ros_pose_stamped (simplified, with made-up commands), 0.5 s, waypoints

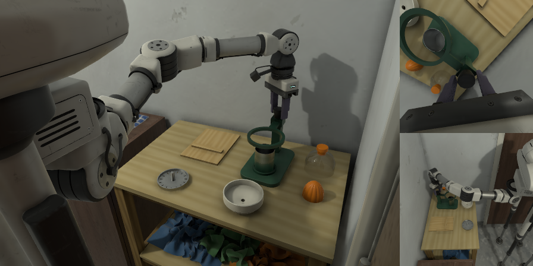R 867 -115 166, 1 0 -100, 55 84 0, 45. Base. Camera 43 -417 593, 69 53 -50, 58 -81 -7
pose: {position: {x: 0.8673, y: -0.1146, z: 0.1663}, orientation: {x: 0.286, y: 0.958, z: -0.001, w: 0.005}}
gripper: {position: 0.0453}
base: {forward: 0.0000, left: 0.0000, turn_left: 0.000}

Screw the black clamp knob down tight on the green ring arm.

pose: {position: {x: 0.8674, y: -0.1136, z: 0.1656}, orientation: {x: 0.240, y: 0.971, z: -0.005, w: 0.006}}
gripper: {position: 0.0234}
base: {forward: -0.0001, left: 0.0000, turn_left: 0.000}
